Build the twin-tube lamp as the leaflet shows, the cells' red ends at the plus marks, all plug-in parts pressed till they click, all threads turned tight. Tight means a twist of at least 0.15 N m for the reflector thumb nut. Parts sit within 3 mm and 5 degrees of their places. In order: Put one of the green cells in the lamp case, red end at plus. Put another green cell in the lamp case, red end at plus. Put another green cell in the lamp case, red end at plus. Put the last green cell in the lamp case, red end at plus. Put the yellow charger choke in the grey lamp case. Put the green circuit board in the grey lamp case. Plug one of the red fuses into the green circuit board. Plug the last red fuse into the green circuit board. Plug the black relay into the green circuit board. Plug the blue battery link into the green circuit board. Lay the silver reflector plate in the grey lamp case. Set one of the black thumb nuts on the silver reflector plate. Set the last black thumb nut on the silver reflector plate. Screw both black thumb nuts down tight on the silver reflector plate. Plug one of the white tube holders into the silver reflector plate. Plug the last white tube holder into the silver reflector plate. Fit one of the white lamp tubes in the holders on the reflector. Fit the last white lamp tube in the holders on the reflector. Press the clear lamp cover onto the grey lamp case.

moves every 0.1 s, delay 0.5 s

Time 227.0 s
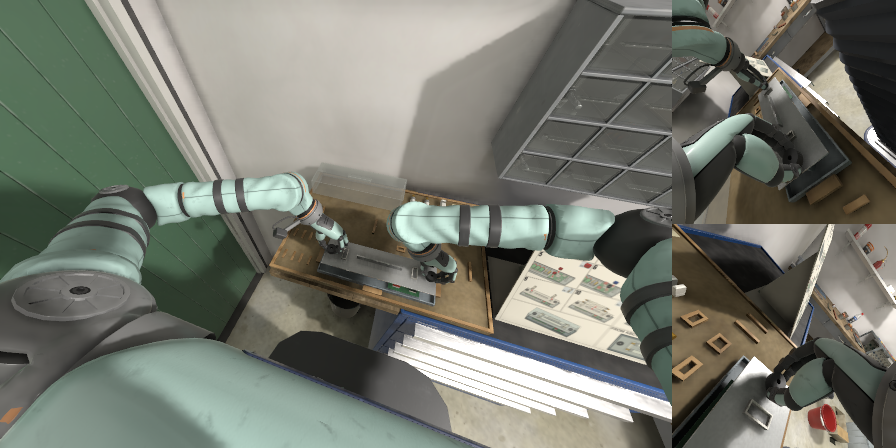C553 R561625305500600500593500463017t513525604i520555606m505554605e599556282 L499625325500600500402500521017t512476604i520446605m505447605e408573312 E518552

hold
R501499499500512499500 L500498499500511500500
R501499498500533499500 L500498499500531500500
R501499499500547500500 L501498499500545500500
R501498499500552501500 L502498499500549500500t500487496i498508498m500507497
R501498499501552500500 L502498498500550501500t500486496i498509498
R501499498500552500500 L501498498500550501500
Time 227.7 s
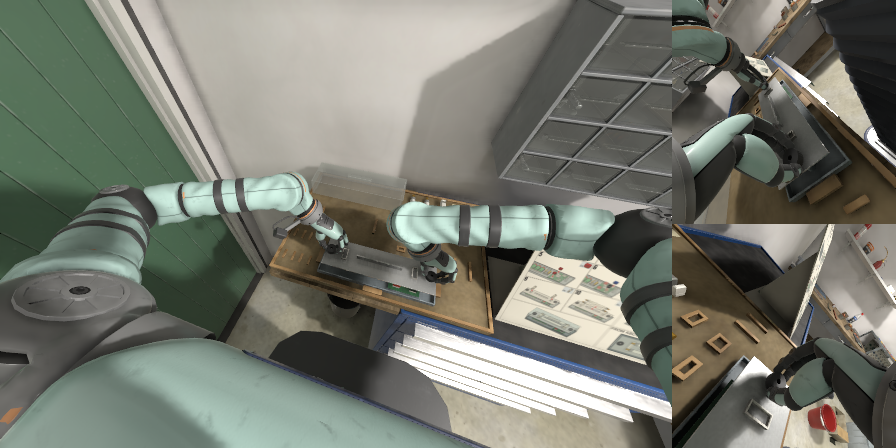C553 R561625305500600500590500456017t512525604i520554605m505554605e598555283 L499625325500600500404500527017t513476604i521446605m505447605e409573312 E518552

R501499498500552501500 L501498498501549500500
R501498498500552500500 L501498497501549500500t499485495
R501498498500552500500 L501498497501550501500
R501499498501552501500 L501498498501550501500
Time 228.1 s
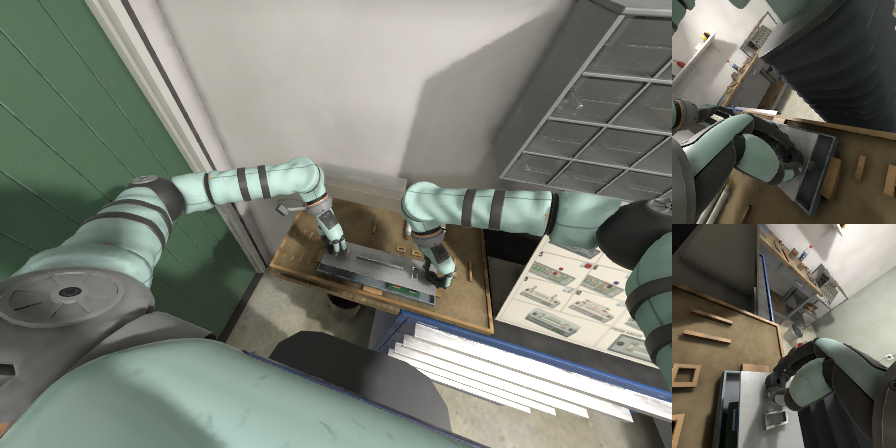C553 R561625305501600500536500407016t512525604i520554605m505553605e599552282 L500625325500600500446500584017t514476604i520445605m504447605e423572319 E518552

R501499498501552501500 L500498498501549501500
R500499498500552500500 L500498498501550501500
R500499498500552500500 L500498498501550501500e527481505
R500498498501552501500e524491469 L500498498501549501500e523475505
